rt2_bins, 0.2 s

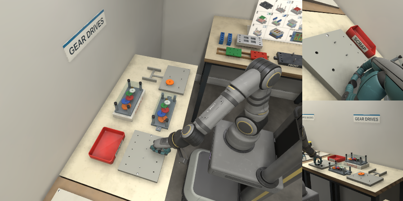R 404 222 17, 4 0 -100, 100 1 4, 2, tips 16 29 90, 15 51 92, 5 38 52. Base. Camera 317 586 791, 21 -62 -75, -95 -31 -1

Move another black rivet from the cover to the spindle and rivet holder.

0 128 128 127 128 128 128 255 128 128 128 128 128 128 128 128 128 128 128 128
